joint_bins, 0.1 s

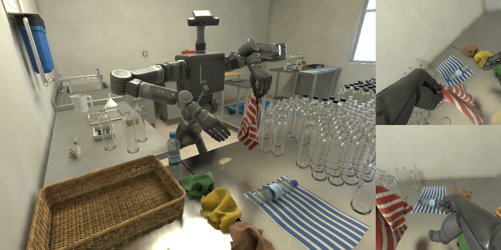R joints 87 79 -107 128 31 -31 112, 438 -232 234, 22 63 -75, 95 -30 3, 58, tips 15 11 124, 21 83 125, 4 83 125, -12 84 122, -27 86 110. L joints 103 14 -85 98 68 -84 73, 469 -58 373, 0 0 -100, -98 22 0, 0, tips 14 -41 122, 20 -52 126, 3 -50 126, -13 -47 122, -28 -49 109. Torso joints 363. Base. Camera 1023 -813 604, -77 52 -38, 57 82 -4

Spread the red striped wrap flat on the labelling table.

124 126 132 132 119 123 142 158 128 128 128 128 128 128 128 128 128 128 128 128 128 130 128 128 128 128 128 128 128 128 0 128 128 128 128 128 128 128 128 128 128 128 128 128 128 128 128 128 128 128
